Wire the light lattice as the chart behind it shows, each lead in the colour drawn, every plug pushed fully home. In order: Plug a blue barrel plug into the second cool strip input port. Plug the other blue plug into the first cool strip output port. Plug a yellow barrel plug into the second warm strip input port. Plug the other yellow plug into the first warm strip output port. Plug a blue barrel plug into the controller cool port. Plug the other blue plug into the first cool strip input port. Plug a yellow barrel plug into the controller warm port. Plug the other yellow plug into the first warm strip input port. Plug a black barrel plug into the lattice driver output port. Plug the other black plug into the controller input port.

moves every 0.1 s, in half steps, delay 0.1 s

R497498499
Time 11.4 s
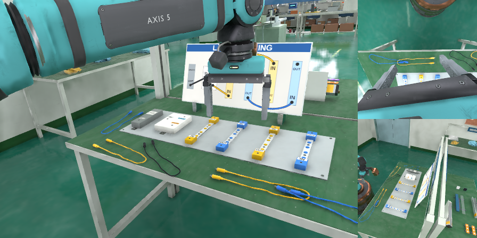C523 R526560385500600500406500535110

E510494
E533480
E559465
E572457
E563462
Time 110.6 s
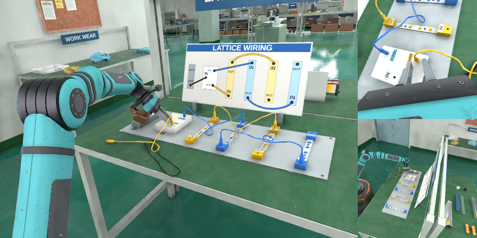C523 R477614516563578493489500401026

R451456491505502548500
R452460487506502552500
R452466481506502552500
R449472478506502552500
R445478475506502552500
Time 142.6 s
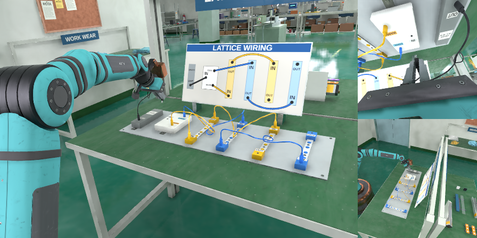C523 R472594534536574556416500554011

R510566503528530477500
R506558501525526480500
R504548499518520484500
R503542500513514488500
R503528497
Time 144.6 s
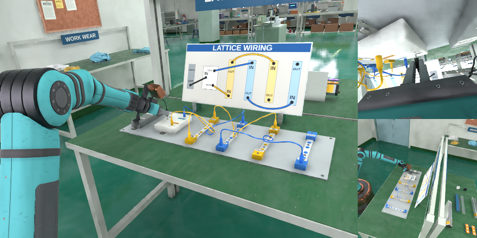C523 R474613536562552559431500572011

R500512497
R500514497
R500520497499500501500
R501526499497500503500
R503534500494500506500
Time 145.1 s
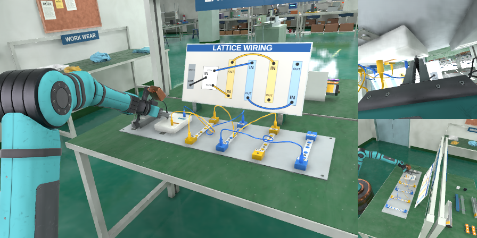C523 R474615535562552559431500572011

R503538500
R503538500493500507500
R503528500
R501512499497500503500
R501498499500502500500
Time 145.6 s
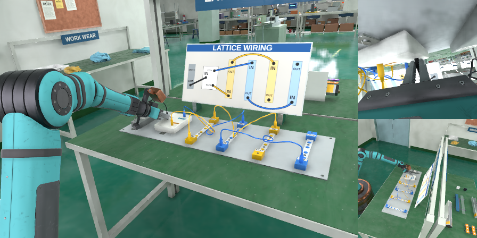C523 R474617535562552559431500572011

R501494499
hold
R501494499500500500500
hold
hold
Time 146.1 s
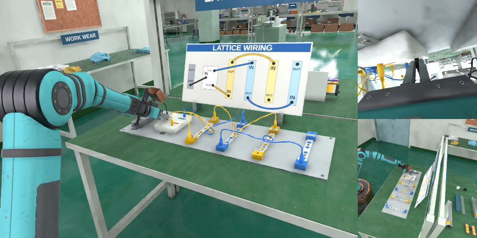C523 R474617535562552559431500573011

hold
hold
hold
R501494499500500500515
hold
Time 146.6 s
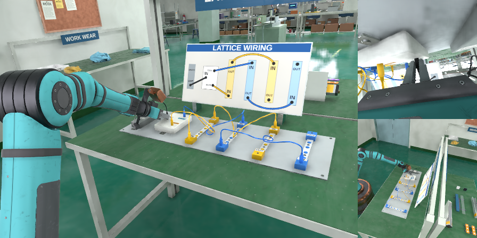C523 R474617535562552559431500573011

hold
hold
hold
R493486490
R481470479500500500506
R474440470496500504500
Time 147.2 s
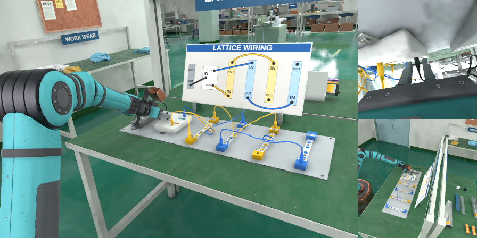C523 R473615535562552559431500573026

R471410464488500513512
R481384468479500522500
R492368473474500528506
R499362480473498532500
R502360483473498532505
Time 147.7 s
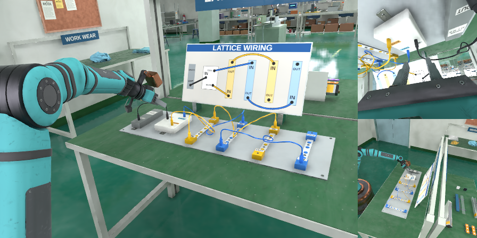C523 R470597529556565552432500573044

R504360484473498532500
R507360481471500531506
R516366474471500531500
R527374462471500531504
R540418455474500528500
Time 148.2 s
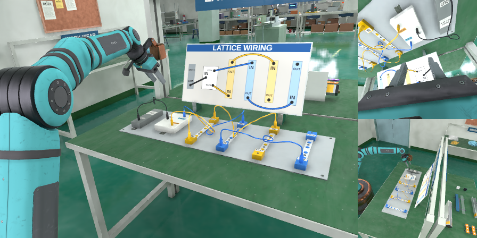C523 R471569526539584537432500573059

R542478452477500525500
R537530461482500519500
R526552472486500515500
R512542484
R505524491
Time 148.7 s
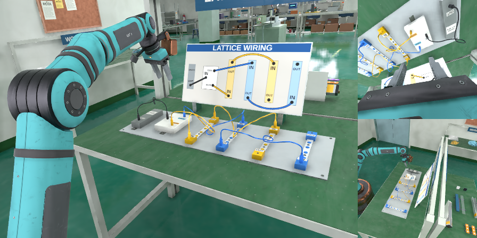C523 R478568518525594525431500573059

hold
hold
hold
hold
hold
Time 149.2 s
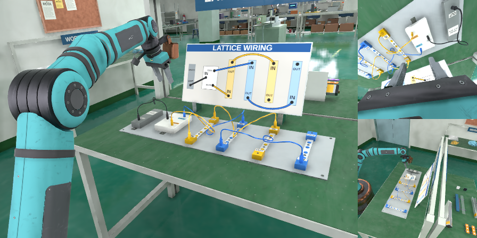C523 R479570518525594524431500573059

hold
hold
hold
hold
